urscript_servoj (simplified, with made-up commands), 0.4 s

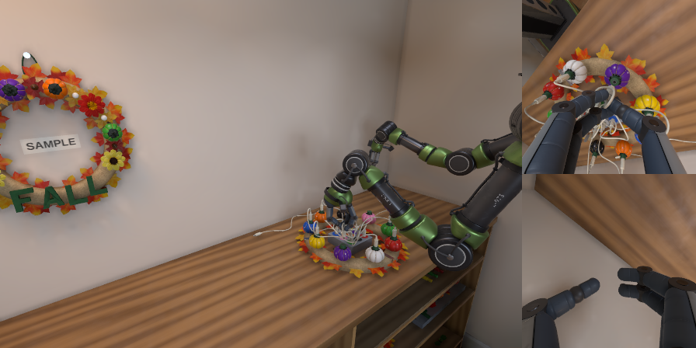R joints -6 47 64 -33 -71 -125, 823 -198 196, 27 0 -96, -69 70 -19, 22, tips 0 -20 129, 12 19 130, -12 19 130. L joints 27 14 121 -5 -107 -158, 474 402 162, -5 -23 -97, 65 73 -21, 0, tips 0 5 144, 12 -9 147, -12 2 143. Torso joints 613. Base. Camera -89 1071 630, 81 -50 -31, -53 -85 -3
right: servoj([-0.1119, 0.8267, 1.1213, -0.5815, -1.2360, -2.1885])
right: rq_move(211)
right: set_thumb([0.000, -0.020, 0.129])
right: set_index([0.012, 0.019, 0.130])
right: set_middle([-0.012, 0.019, 0.130])
left: servoj([0.4705, 0.2494, 2.1052, -0.0922, -1.8591, -2.7624])
left: rq_move(255)
left: set_thumb([0.000, 0.005, 0.144])
left: set_index([0.012, -0.009, 0.147])
left: set_middle([-0.012, 0.002, 0.143])
set_torso([0.613])
set_base([0.000, 0.000, 0.0000])

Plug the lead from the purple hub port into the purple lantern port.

right: servoj([-0.1119, 0.8263, 1.1224, -0.5809, -1.2365, -2.1887])
right: rq_move(210)
right: set_thumb([0.000, -0.021, 0.129])
left: servoj([0.4832, 0.2201, 2.1182, -0.0660, -1.8161, -2.7531])
left: set_thumb([0.000, -0.019, 0.129])
left: set_index([0.012, 0.014, 0.135])
left: set_middle([-0.012, 0.015, 0.136])
set_base([0.000, 0.000, -0.0002])
